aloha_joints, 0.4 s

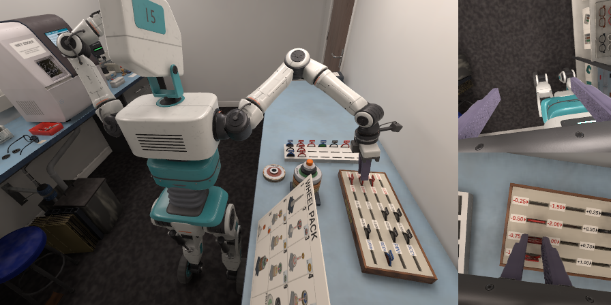R joints 123 34 91 102 74 57 136, 89 -704 78, 0 -19 -98, -100 1 0, 25. L joints 161 28 -118 84 149 -109 50, 335 163 433, 0 0 -100, 0 -100 0, 128. Torso joints 390. Base. Camera -566 -377 700, 75 22 -62, 20 -97 -11
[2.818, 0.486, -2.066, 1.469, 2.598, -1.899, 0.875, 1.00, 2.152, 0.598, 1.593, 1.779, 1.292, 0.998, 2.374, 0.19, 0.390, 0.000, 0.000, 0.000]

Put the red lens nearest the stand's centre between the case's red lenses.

[2.818, 0.487, -2.066, 1.470, 2.598, -1.899, 0.875, 1.00, 2.143, 0.611, 1.620, 1.779, 1.308, 0.976, 2.364, 0.00, 0.390, 0.000, 0.000, 0.000]
